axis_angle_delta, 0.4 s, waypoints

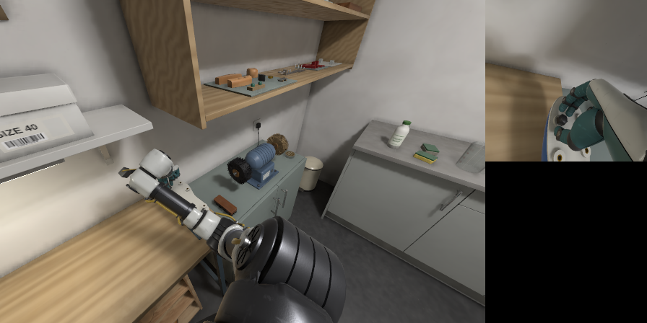R 506 -437 1025, 0 0 -100, 65 -76 0, 24, tips 15 28 124, 24 67 125, 7 66 125, -10 40 61, -21 39 57. Base. Camera 28 -85 1535, 31 -74 -60, -92 -39 1

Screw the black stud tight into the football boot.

position: 0.1 0.1 0.1; rotation: 0.01 0.00 1.00 50.8; thumb: 0.0 -0.1 0.0; index: 0.0 0.0 0.0; middle: 0.0 0.0 0.0; ring: 0.0 0.1 0.4; little: 0.0 0.0 0.2
base: 0.0 0.0 0.0
